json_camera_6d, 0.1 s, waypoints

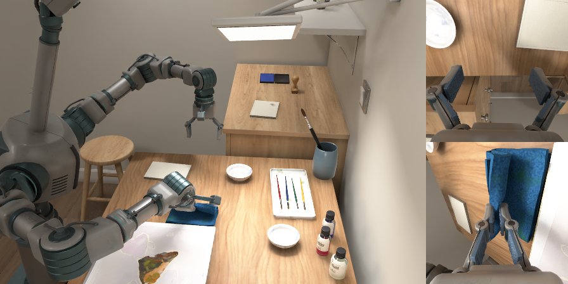R -67 193 1312, 13 34 93, -11 94 -33, 6. L -32 -15 1534, -1 90 43, -99 -7 13, 96. Base. Camera 867, -1 -87 -49
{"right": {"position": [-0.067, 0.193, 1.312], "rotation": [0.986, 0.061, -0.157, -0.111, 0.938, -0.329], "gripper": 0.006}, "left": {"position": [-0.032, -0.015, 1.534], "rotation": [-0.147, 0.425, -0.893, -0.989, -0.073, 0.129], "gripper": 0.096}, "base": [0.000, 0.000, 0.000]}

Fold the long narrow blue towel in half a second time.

{"right": {"position": [-0.068, 0.208, 1.304], "rotation": [0.985, 0.063, -0.159, -0.084, 0.988, -0.130], "gripper": 0.006}, "left": {"position": [-0.032, -0.015, 1.534], "rotation": [-0.147, 0.419, -0.896, -0.989, -0.080, 0.125], "gripper": 0.096}, "base": [0.000, 0.000, 0.000]}
